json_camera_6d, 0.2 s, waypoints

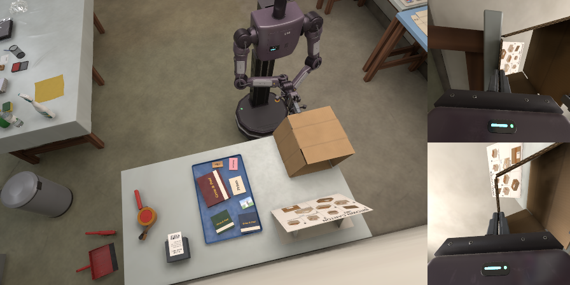R 528 -190 1496, 21 87 -45, 10 44 89, 3. L 605 -118 1666, 21 86 -46, -10 -45 -89, 3. Base. Camera 1492, -10 -45 -89
{"right": {"position": [0.528, -0.190, 1.496], "rotation": [-0.973, 0.233, -0.006, 0.100, 0.443, 0.891], "gripper": 0.003}, "left": {"position": [0.605, -0.118, 1.666], "rotation": [0.972, -0.233, 0.006, -0.102, -0.449, -0.888], "gripper": 0.003}, "base": [0.000, 0.000, 0.000]}

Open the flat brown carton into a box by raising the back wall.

{"right": {"position": [0.489, -0.185, 1.487], "rotation": [-0.973, 0.229, -0.003, 0.102, 0.445, 0.890], "gripper": 0.000}, "left": {"position": [0.604, -0.119, 1.667], "rotation": [0.974, -0.226, 0.003, -0.101, -0.449, -0.888], "gripper": 0.022}, "base": [0.000, 0.000, 0.000]}
